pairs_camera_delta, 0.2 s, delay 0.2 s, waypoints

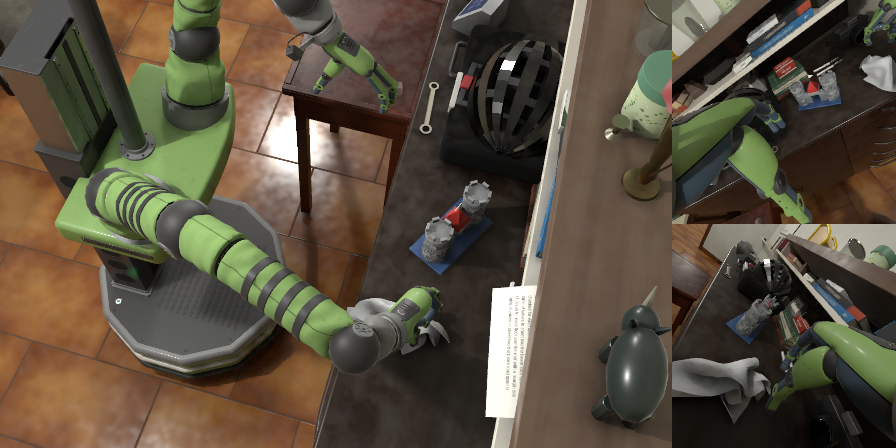R 157 182 1338, 34 39 86, 60 -79 12, 30, tips 16 8 146, 15 71 143, 6 34 80. L 27 -246 1454, -1 48 88, -96 -25 12, 118, tips 15 27 141, 23 -110 144, 6 -110 144. Camera 2548, 1 -48 -88

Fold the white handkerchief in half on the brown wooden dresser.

R: position x=+37 y=+8 z=+29 rotation rx=-0.6 ry=-1.0 rz=-6.5 grip=-1 thumb thumb_x=+0 thumb_y=+2 thumb_z=+1 index index_x=+0 index_y=+0 index_z=+0 middle middle_x=+0 middle_y=-1 middle_z=+1 | L: position x=-1 y=+0 z=+0
